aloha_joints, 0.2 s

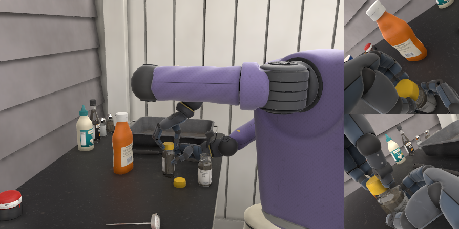R joints 73 -12 -110 61 -29 -30 -171, 520 259 46, 1 94 -34, 100 0 1, 35, tips 18 13 105, 26 64 107, 7 63 107. L joints 99 40 -104 109 61 -106 140, 519 270 104, 0 0 -100, -32 -95 0, 30, tips 17 -14 106, 26 -59 107, 7 -59 107. Torso joints 252. Camera -365 842 488, 80 -54 -26, -55 -83 1
[1.735, 0.699, -1.814, 1.905, 1.070, -1.848, 2.451, 0.37, 0.017, -0.014, 0.106, 0.026, -0.059, 0.107, 0.007, -0.059, 0.107, 1.280, -0.206, -1.921, 1.063, -0.504, -0.518, -2.992, 0.42, 0.018, 0.013, 0.105, 0.026, 0.064, 0.107, 0.007, 0.063, 0.107, 0.252]

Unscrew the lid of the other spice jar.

[1.774, 0.663, -1.855, 1.856, 1.162, -1.859, 2.546, 0.21, 0.017, -0.016, 0.106, 0.026, -0.058, 0.106, 0.007, -0.059, 0.107, 1.275, -0.207, -1.924, 1.059, -0.504, -0.518, -2.992, 0.24, 0.022, 0.050, 0.092, 0.026, 0.035, 0.095, 0.007, 0.046, 0.101, 0.252]
